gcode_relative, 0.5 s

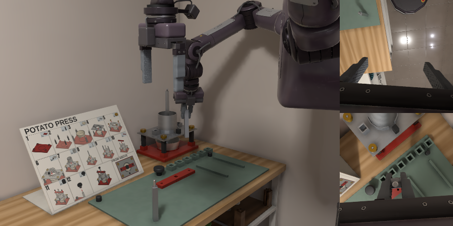R 488 -365 228, 19 -30 -94, -87 -49 -1, 15. L 378 279 482, 0 0 -100, -78 62 0, 110. Base. Camera 144 993 615, 28 -92 -26, -96 -29 -1

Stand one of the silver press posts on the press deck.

T1 G91 G1 X98.2 Y-53.4 Z0.9 A-3.2 B-2.4 C22.8 S0.0
T2 G91 G1 X-0.3 Y-0.7 Z0.2
